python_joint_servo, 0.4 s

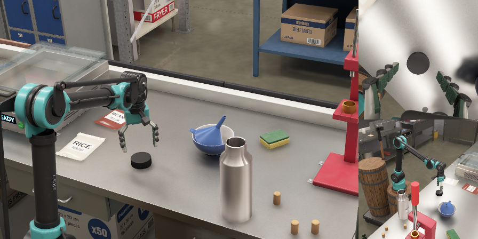R joints 9 11 112 0 90 -41, 754 -125 75, 0 0 -100, 53 -85 0, 100. Camera -926 -851 1204, 82 28 -49, 29 -95 -6
arm.servo_j([0.155, 0.187, 1.950, -0.001, 1.568, -0.711])
arm.gripper.move(0.100)

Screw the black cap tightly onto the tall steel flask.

arm.servo_j([0.153, 0.227, 2.050, 0.000, 1.569, -0.709])
arm.gripper.move(0.090)
